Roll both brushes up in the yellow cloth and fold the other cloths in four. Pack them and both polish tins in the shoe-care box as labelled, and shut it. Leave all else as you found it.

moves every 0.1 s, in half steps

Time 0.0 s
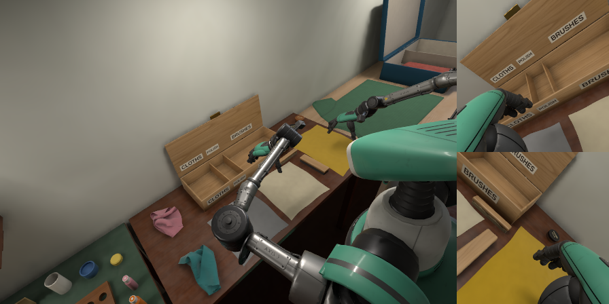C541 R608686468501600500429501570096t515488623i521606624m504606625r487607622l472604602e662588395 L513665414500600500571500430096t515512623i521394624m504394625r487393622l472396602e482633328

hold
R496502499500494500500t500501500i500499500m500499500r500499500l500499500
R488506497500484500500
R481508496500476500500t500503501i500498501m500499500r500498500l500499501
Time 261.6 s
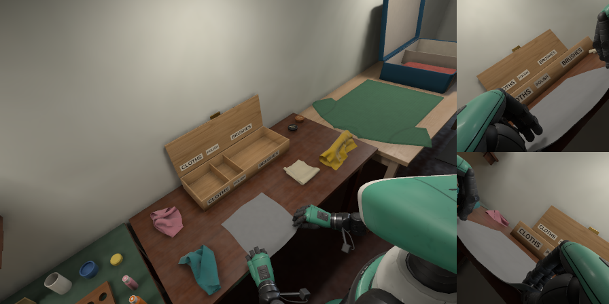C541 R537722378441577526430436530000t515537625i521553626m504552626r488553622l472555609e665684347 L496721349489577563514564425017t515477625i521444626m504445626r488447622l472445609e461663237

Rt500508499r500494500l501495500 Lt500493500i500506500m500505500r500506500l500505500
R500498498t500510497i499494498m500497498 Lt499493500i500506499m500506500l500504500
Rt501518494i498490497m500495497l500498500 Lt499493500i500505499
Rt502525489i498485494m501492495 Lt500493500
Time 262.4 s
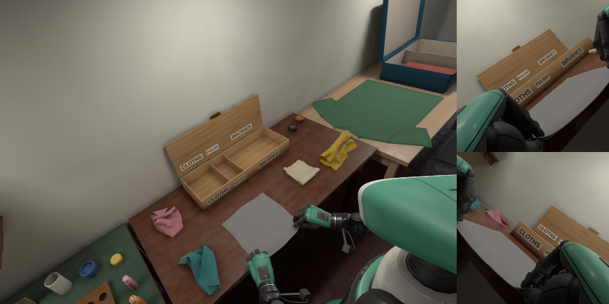C541 R537722378441577526430436530000t515540625i522551626m504551626r488547622l473549609e665684347 L496721348489577563514564425000t515464626i521450625m504453626r488454622l472451609e461663237

Lt501488496i500505498m500503498
Lt501488496
L500500502i499506498
hold
Li499506498
hold
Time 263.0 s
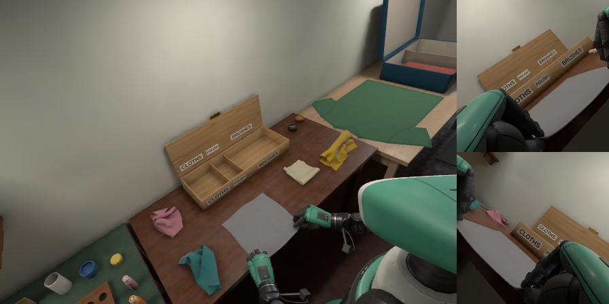C541 R537722378441577526430436530000t515540625i522551626m504551626r488547622l473549609e665684347 L496721348489577563514564425000t515464625i521451625m504453625r488454622l472451609e461663237

R495492505497500497500 L495494505496500501500
R491484510496500491500 L491488512490500500500
R486476517493500484500 L487478520484500498500
R483472521492500480500 L482470527480498497500e483470519
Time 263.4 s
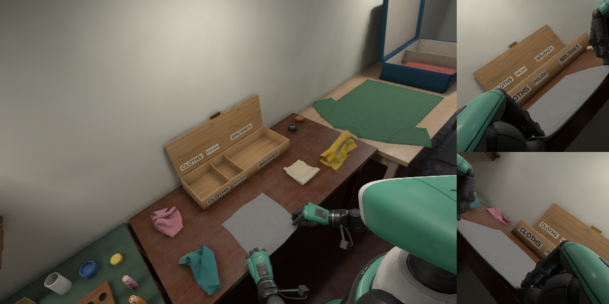C541 R536719379445580524426440532000t515540625i522551626m504551626r488546622l473549609e663680357 L496719349490581558515559420000t517467626i521453625m504455624r488454622l472451609e460661237

R480470524489500477500 L477464530478500497500t499484496
R480468524489500477500 L482468527475500494500t500486496i499505498
R480464524489500477500 L482466525474500496500t500485495
R479462522489500477500 L484464525474500496500t500484495i499507497m500502499
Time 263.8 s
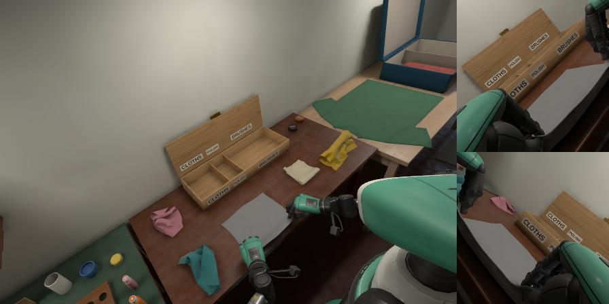C541 R532713384459590518418455536000t515540625i522551626m504552627r488546622l473549609e657672373 L491713355492589544517545412000t516463626i521451625m504454625r488454622l472451609e457654243

R478460524489500475500 L482462527472502496500t500486495
R478456526489498475500 L481458529470502495500
R475454527487498475500 L481456530470500495500t500486495
R475456527487498475500 L481458530470500495500t500483495i498509497
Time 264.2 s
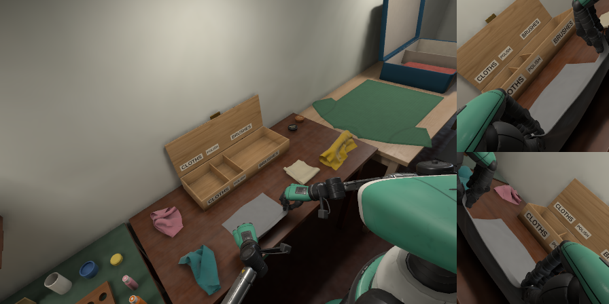C541 R528705389476596511411474538000t515540625i522551626m504552627r488546622l473549609e647670381 L488705360495596526517526405000t516462625i522450625m504454625r488454622l472451609e454646251

R475460527487500475500 L481462530473502494500t500484495
R475464527489500475500 L481466530473502494500e497456551
R475472527489498475500 L481474529474502496500t500487495i500508497
R477480528491498477500 L479482528474500496500t500486495i500509497
